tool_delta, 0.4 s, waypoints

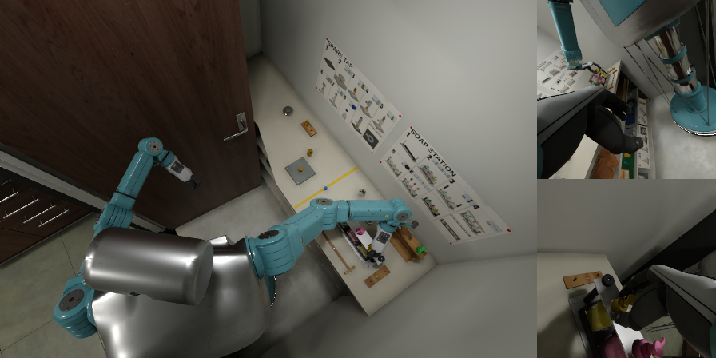R 401 1182 137, -2 100 -3, -48 -4 -88, 26, tips 14 27 124, 24 67 125, 8 68 125. L -351 1098 391, 3 100 -2, -88 3 48, 45, tips 16 -17 125, 24 -76 126, 6 -77 126. Base. Camera 2169, -2 94 34, 100 2 0

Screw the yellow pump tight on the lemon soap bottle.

R501500499500501479502t500499500i500500500m500501500 L500500500500500500499t500500500i500500500m500500500 B500500500
